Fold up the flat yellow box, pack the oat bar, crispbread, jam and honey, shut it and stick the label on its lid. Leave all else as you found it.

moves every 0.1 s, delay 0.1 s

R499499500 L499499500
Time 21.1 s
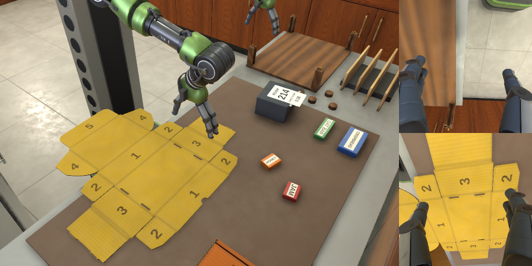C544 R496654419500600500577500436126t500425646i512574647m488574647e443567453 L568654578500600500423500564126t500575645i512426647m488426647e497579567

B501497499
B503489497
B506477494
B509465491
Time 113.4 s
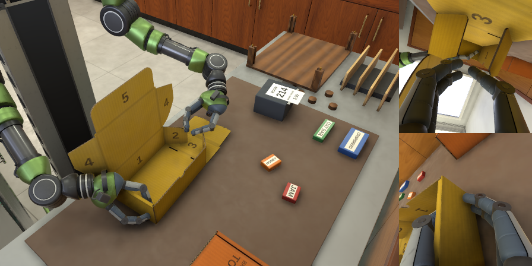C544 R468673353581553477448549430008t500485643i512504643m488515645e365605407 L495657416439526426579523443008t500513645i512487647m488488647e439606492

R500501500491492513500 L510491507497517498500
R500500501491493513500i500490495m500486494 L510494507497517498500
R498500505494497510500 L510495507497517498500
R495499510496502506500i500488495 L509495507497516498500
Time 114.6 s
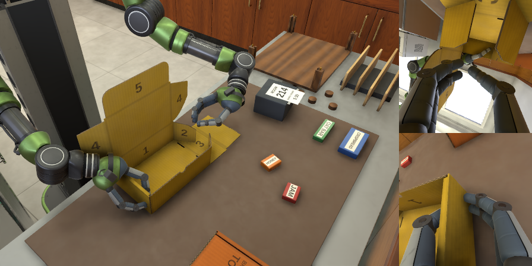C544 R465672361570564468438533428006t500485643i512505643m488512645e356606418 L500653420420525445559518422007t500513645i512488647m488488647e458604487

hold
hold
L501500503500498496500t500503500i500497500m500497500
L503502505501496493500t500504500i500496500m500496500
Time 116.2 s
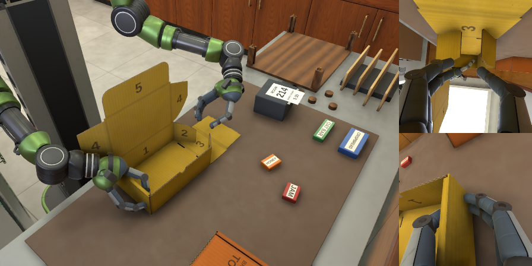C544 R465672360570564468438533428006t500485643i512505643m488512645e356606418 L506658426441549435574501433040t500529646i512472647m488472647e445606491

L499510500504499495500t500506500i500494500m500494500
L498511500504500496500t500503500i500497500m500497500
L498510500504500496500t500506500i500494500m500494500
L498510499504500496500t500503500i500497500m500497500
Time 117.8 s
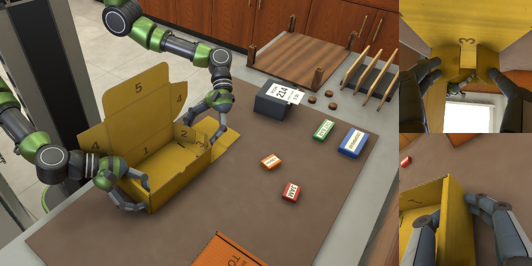C544 R465672360570564468438533428006t500485644i512505643m488512645e356606418 L500666418448562441575500433084t500551646i512450647m488450647e438606492

L487500487501500499500t500506500i500494500m500493500
L486500486501500498500t500505500
L482500483502500498500t500506500i500495500m500492499
L478500478502500498500t500506500m500493499
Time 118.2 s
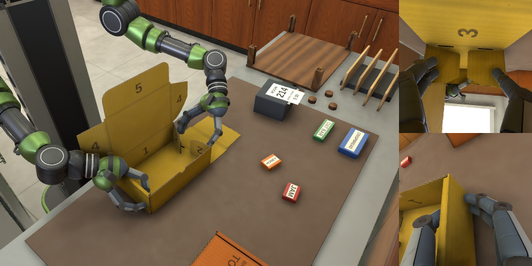C544 R465672360570564468438533428006t500485643i512505643m488512645e356606418 L496666414449564442575500433095t500557646i512445647m488444647e436606493

Rt500513495i500487494m500494498 L472501471503500498500m500494499
Rt500515494i500486493m500492497 L472500470502500498500t500503499
Rt500512496i500488495m500494499 L492498492m500498500
Ri500488494 L517495520t500496500i500503500m500504500
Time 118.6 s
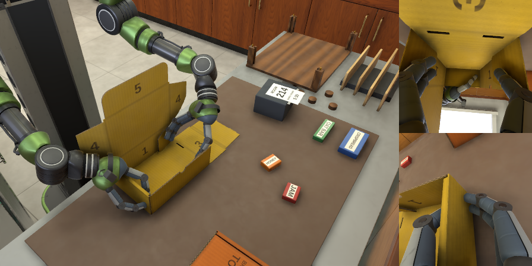C544 R465672360570564468438533428006t500486644i512505643m488512645e356606418 L488667405450567445574500433100t500559646i512443647m488441647e434606494

Rm500494498 L538492543t500492501i500506501m500508501
Rt500513495i500487494m500493498 L543492549t500490501i500507500m500508500
L531495537t500495500i500503500m500503500
L517497521t500506499i500495499m500495499
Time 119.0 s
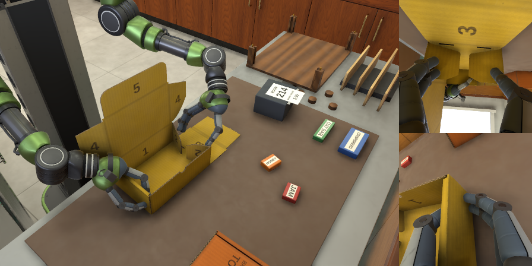C544 R465672361570564468438533428006t500485644i512505643m488512646e356606418 L501665419451566444575500434085t500551646i512449647m488449647e437606493

hold
hold
L499499500
Lm500499500
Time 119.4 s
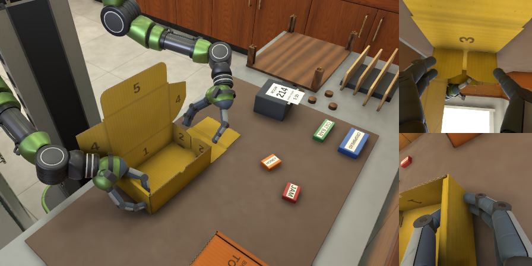C544 R465672360570564468438533428006t500485644i512505643m488512646e356606418 L502664421450566444575500434098t500558645i512443647m488443646e438606492

hold
hold
L500499500
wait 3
L505502507501512490500t500495500i500505500m500505500
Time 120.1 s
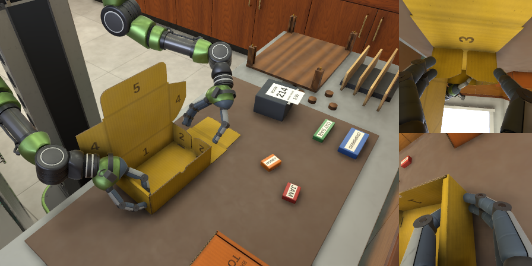C544 R465672360570564468438533428006t500485644i512505643m488512646e356606418 L502664421450567444575500434098t500558645i512443646m488443646e438606492

L510505513500524481500t500487500i500512500m500513500
L515505518499534474500i500512500
L516504519498538473500t500488500i500512500m500513500
L516501520497539473500t500497500i500503500m500503500
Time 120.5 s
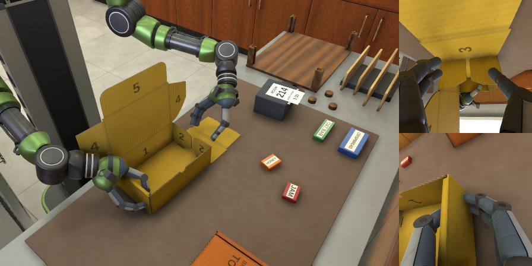C544 R465672360570564468438533428006t500485644i512505643m488512646e356606418 L506666426453578459548484414074t500546645i512454646m488455646e444606490

L516499521496539473500t500489499i500509500m500509500
L516498521495539474500t500495500i500505500m500504500
L516498521493540474500t500490499i500508499m500508499
L516501519491540476500t500501500i500502500m500501500
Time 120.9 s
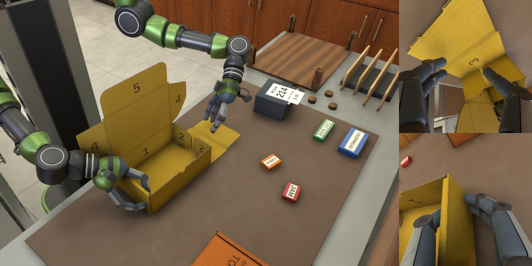C544 R465672360570564468438533428006t500485644i512505643m488512646e356606418 L512666433464590474499472404059t500538645i512461646m488462646e451605488

L515503518489541477500
L515505516488541479500t500503501
L514505515488539481500
L510503510491528487500
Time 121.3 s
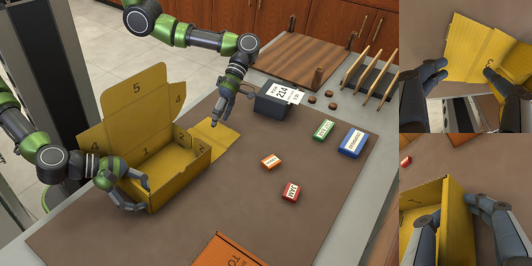C544 R465672360570564468438533428006t500485644i512505643m488512646e356606418 L518668439476594476449467420060t500539645i512462646m488462646e458604487

hold
hold
hold
hold
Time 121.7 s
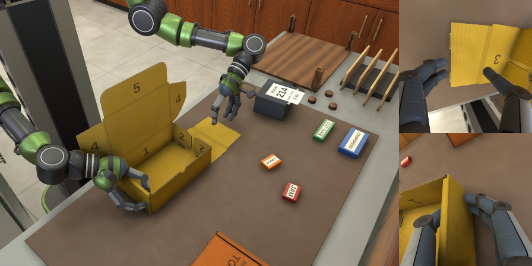C544 R465672360570564468438533428006t500485644i512505643m488512646e356606418 L519669440478594475438467429060t500539646i512462646m488462646e460603487

R497500499504500495500 L499499500501500500500
R496500497509500491500
R494501495513500488500
R495500494514500488500t500515493i500487493m500493497 L498499501
R496500495510500491500t500518492i500486492m500490496 L498499501500501499500
